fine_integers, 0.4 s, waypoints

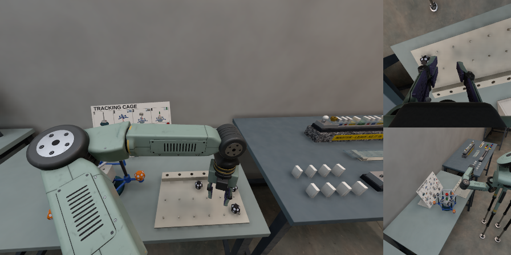R 494 -184 105, 0 1 -100, 48 88 1, 43. Base. Camera 242 -22 581, 81 -21 -55, -25 -97 0
49444,-18367,10537,-7829,-30396,-168,4317,0,0,0

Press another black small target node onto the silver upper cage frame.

47622,-25655,7074,-7209,-30528,-13,4317,3,1,0
